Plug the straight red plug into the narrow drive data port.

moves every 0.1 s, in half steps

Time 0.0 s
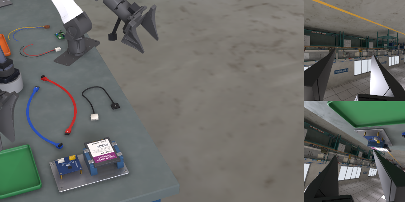C536 R413706489574557464513541590075 L502707610572553455560484578075

L500500500500500500495
L490500488502504502500
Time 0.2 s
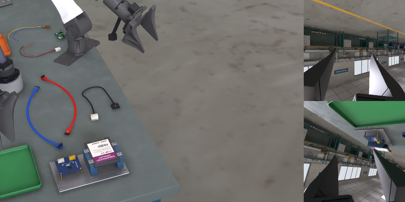C536 R413706489574557464513541590075 L502707610572553455560484578070

L478502468504512506494
L460502444504520510500
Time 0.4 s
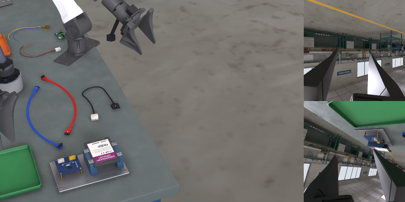C536 R413706489574557464513541590075 L499708606568555452565484574065

L448498426504526510495
L436498414506530510500
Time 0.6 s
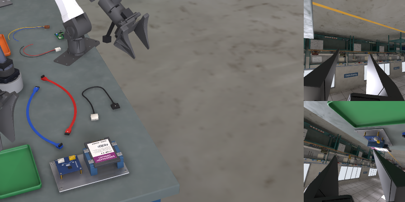C536 R413706489574557464513541590075 L494708598561558446573485567060

L432500412508532512495
L430502410508534512500
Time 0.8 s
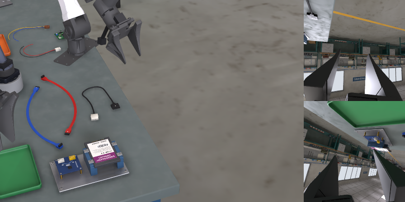C536 R413706489574557464513541590075 L487708589552562441581487557055

L428506408506536512495
L428508408508536512500
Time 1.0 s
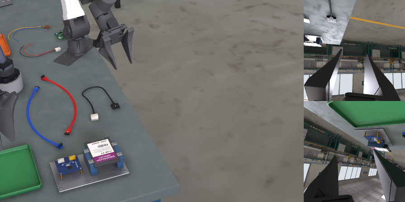C536 R413706489574557464513541590075 L480709580542565436588489546050

L428508408508534512494
L428508410508534512500
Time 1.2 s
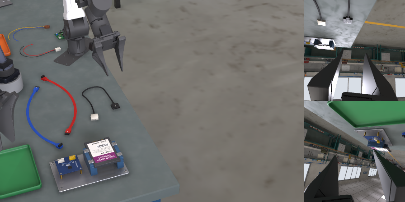C536 R413706489574557464513541590075 L473710571532568434593490536044

L426512414510536510495
L428516416512538510500
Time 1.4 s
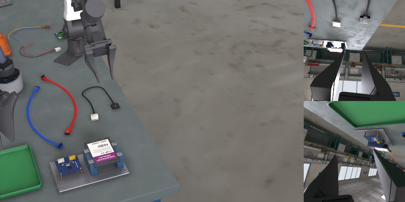C536 R413706489574557464513541590075 L466711563523571433597492524039

L426520414512538510497
L428522414512538510500
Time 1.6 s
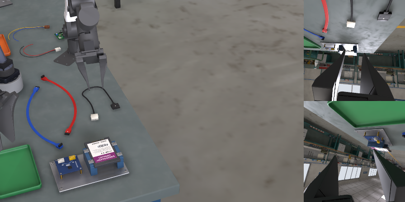C536 R413706489574557464513541590075 L460713554512573433599494512036

L428526414512538510500
L430532416512536508500
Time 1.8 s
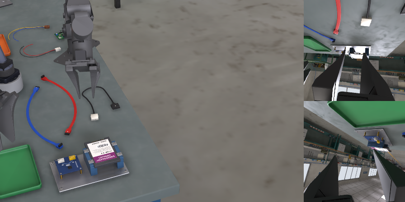C536 R413706489574557464513541590075 L454715546502576435600497500036

L428538418514538508500
L436538432512534508500
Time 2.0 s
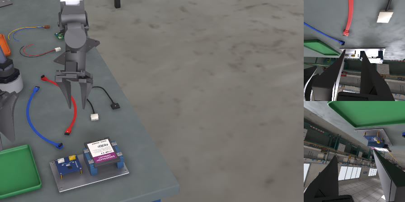C536 R413706489574557464513541590075 L447718538493578438599499488036

L450534450510526506500
L468526474508516504500
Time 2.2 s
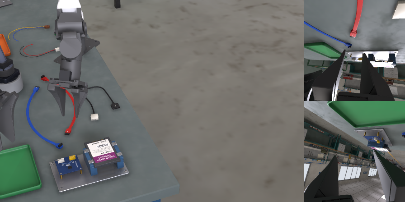C536 R413706489574557464513541590075 L444721534488579440598501482036

hold
L490508496
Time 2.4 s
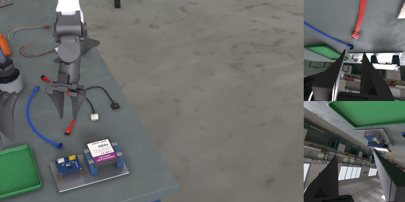C536 R413706489574557464513541590075 L443722533487580441598502481036

hold
hold
L492518502502504500500
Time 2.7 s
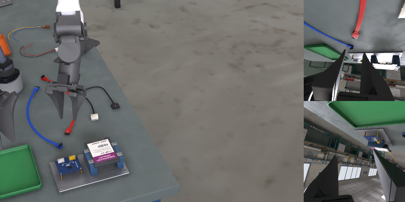C536 R413706489574557464513541590075 L443722533487580441598502481036

L492538506504504498500
L492554508504502496500
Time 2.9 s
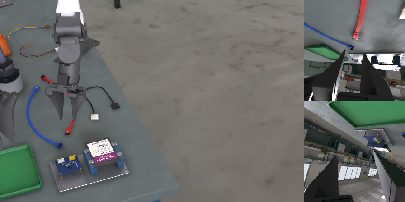C536 R413706489574557464513541590075 L443724533487580441598501480036

L494560510
L496552510504502498500
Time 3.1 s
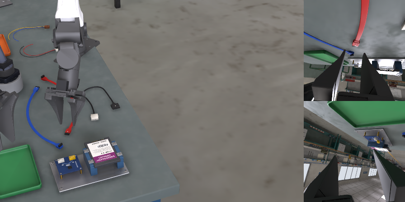C536 R413706489574557464513541590075 L442728533488580442598501480036

L496542506504502498494
L498530502
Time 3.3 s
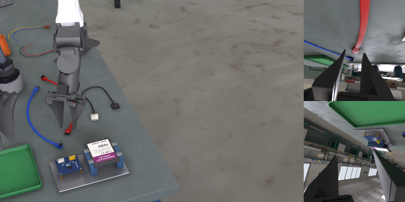C536 R413706489574557464513541590075 L442731534487581442598501480031

L498524502
hold
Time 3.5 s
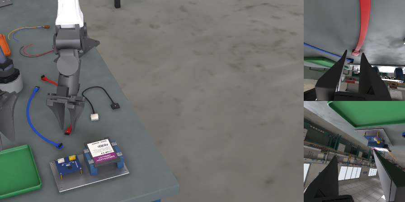C536 R413706489574557464513541590075 L442732534488581442598501480030

hold
L498514502502502498470
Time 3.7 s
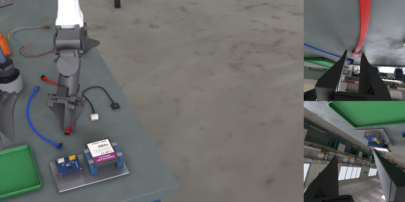C536 R413706489574557464513541590075 L442733534487581442598501480030

hold
hold
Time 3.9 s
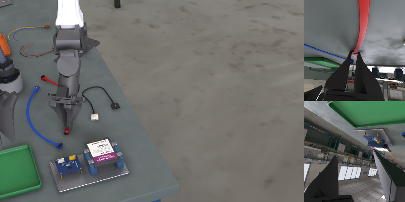C536 R413706489574557464513541590075 L442733534487581442598501480013

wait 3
L504486498500492498500
L512462490498484500500
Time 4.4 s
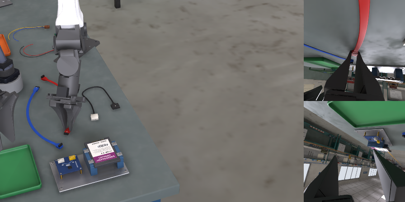C536 R413706489574557464513541590075 L442732534489581442598501481013

L530458484500474500500
L546464476500468498500
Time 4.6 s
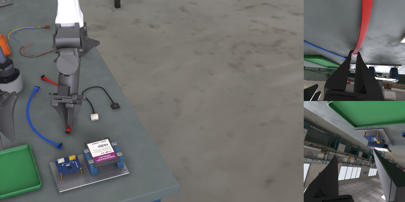C536 R413706489574557464513541590075 L444730534492582443599501489013

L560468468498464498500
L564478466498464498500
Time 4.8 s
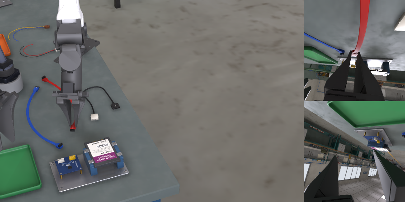C536 R413706489574557464513541590075 L449726531499581442600501500013

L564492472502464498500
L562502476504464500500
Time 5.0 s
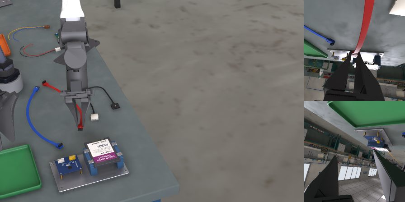C536 R413706489574557464513541590075 L455724527506580441599500511013

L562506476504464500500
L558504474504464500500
